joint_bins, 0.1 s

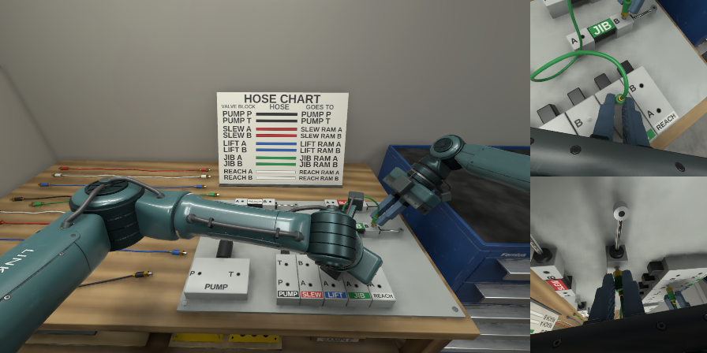R joints 90 49 -105 63 134 -80 -99, 528 -282 944, -14 58 -80, -97 -24 -1, 11. L joints 80 1 -93 101 48 -69 61, 406 -173 946, 42 -42 -80, -71 -70 0, 11. Torso joints 402. Base. Head 0 34. Camera 117 0 1348, 83 0 -56, 0 -100 0

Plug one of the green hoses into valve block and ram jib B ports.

126 127 128 127 128 129 127 0 126 128 127 127 126 129 128 1 128 128 128 128 128 128
